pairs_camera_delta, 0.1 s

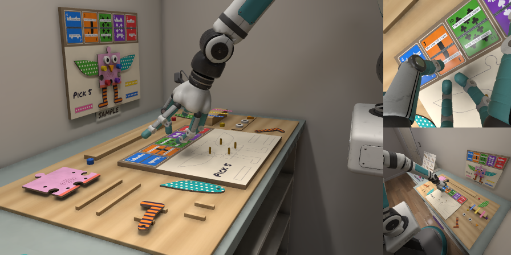R -40 17 926, -39 82 41, 83 51 -24, 26, tips 0 -21 146, 113 -37 129, 12 17 147, -12 17 147, -110 -35 132. Base. Camera 336, 0 -96 -27

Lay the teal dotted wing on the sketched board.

position x=-2 y=-9 z=-1 rotation rx=-0.1 ry=+0.1 rz=-0.1 grip=+1 thumb thumb_x=+0 thumb_y=+0 thumb_z=+0 index index_x=-1 index_y=+0 index_z=+1 middle middle_x=+1 middle_y=+0 middle_z=+0 ring ring_x=+0 ring_y=+0 ring_z=+0 little little_x=-3 little_y=-1 little_z=-3 | base forward=+0 left=+0 turn_left=+0.0
